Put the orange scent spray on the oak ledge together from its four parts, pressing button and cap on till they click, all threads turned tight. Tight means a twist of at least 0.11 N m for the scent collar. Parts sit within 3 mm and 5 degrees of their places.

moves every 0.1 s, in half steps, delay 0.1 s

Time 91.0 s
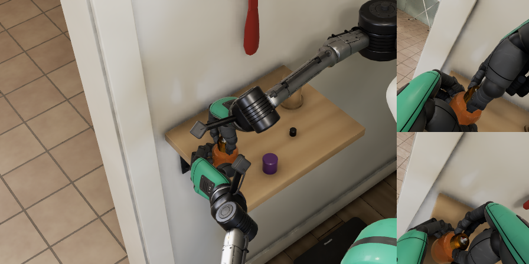C549 R499754465497600504462495592021t513525624i524560626m506561625r490541557l478541552e572711492 L497765466536541584591503459044t515487624i521429625m504427625r488427622l473416609e492742329

Rt505526492i497486495m500488495r500501499l500501499
Rt503515496i499492497m500493497
R494504500500498500500t500503500i500498500m500499500r500499500l500499500
R494504500500496500500t500499500i500501500m500501500r500499501l500499501
R494504500500492500500t500499500i499501500m500501500
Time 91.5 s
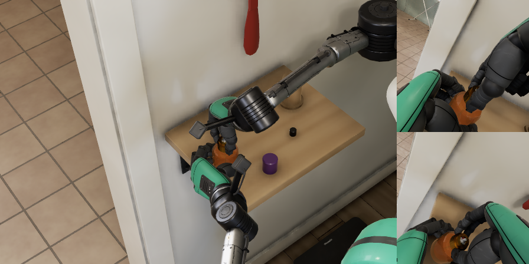C549 R499754465498600504461495592023t514524625i524561626m506561625r490542556l478542551e572710491 L497765466536541583591503459044t515487624i521429625m504427625r488427622l473416609e492742329

R494506500500488500500t500499499i500502499m500502499 Lt502470494m500509498r500506498
R494506500500482500500t500498500i500502500m500502500
R494504500500468500500t500495500i500510500m500508500r500500502l501500501e555488540
R493502502500438500500t501498500i500508500
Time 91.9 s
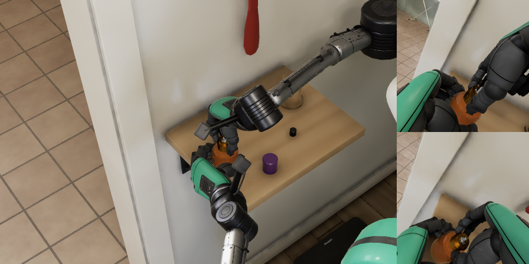C549 R499755464497600504454495589027t514522624i524563626m506564625r490541557l478541552e574710493 L497765466536541584591503459044t515487624i521429625m504427626r487427621l473416609e492742329

R493502502501414499500t501502500r500499505l501498504
R494502500500402500500m500501500l500499503e613492555
R494502497500400500500t500503500
R494502497500400500500i500499500r500500502l500500502
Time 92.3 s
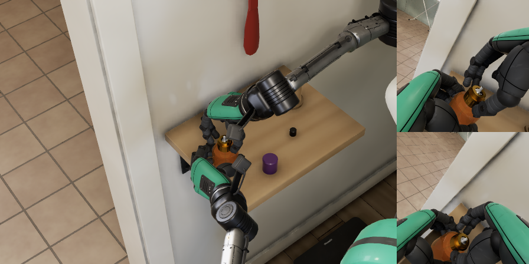C549 R498755464497600503416496554035t515521624i524571626m506571625r490540562l478540555e585709500 L497765466536541584591503459044t515487624i521429625m504427626r487428621l473416609e492743329

R493502499499402499500t500501500r500500502
R494502500497404500500r500500502e575494522
R494502500499404501500r500500502l500500502
R494500500499404501500t500501500r500500502
